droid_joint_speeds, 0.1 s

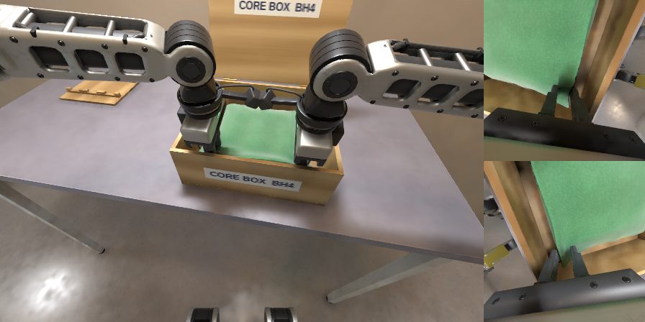R joints 88 39 -86 121 80 -94 1, 393 -120 88, 18 -4 -98, 97 -18 18, 24. L joints 102 28 -101 108 88 -78 -20, 428 60 88, 18 -3 -98, -97 18 -18, 24. Torso joints 376. Base. Head 0 49. Camera 118 0 397, 66 0 -75, 0 -100 0

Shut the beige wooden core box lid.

[0.07, 0.00, 0.08, -0.13, 0.23, -0.08, -0.14, 0.75, 0.07, -0.04, 0.09, -0.13, 0.19, -0.15, -0.12, 0.75, 0.000, 0.000, 0.000, 0.00, 0.00, 0.00]
